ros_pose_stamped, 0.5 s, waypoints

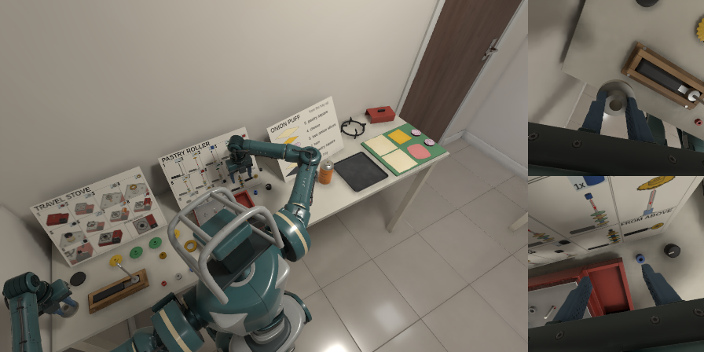R 452 -307 130, 1 0 -100, -26 -96 0, 72. L 386 483 148, 1 1 -100, 4 -100 -1, 28. Base. Camera -271 109 1101, 52 -39 -76, -65 -76 -5
right_pose: {position: {x: 0.4519, y: -0.3068, z: 0.1298}, orientation: {x: -0.991, y: 0.133, z: -0.003, w: 0.002}}
right_gripper: {position: 0.0717}
left_pose: {position: {x: 0.3856, y: 0.4828, z: 0.1482}, orientation: {x: -1.000, y: -0.021, z: -0.005, w: 0.005}}
left_gripper: {position: 0.0280}
base: {forward: 0.0000, left: 0.0000, turn_left: 0.000}

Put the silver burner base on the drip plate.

right_pose: {position: {x: 0.4519, y: -0.3069, z: 0.1298}, orientation: {x: -0.991, y: 0.133, z: -0.003, w: 0.002}}
left_pose: {position: {x: 0.3733, y: 0.3331, z: 0.2622}, orientation: {x: -1.000, y: -0.021, z: -0.004, w: 0.003}}
left_gripper: {position: 0.0000}
base: {forward: 0.0000, left: -0.0001, turn_left: 0.000}
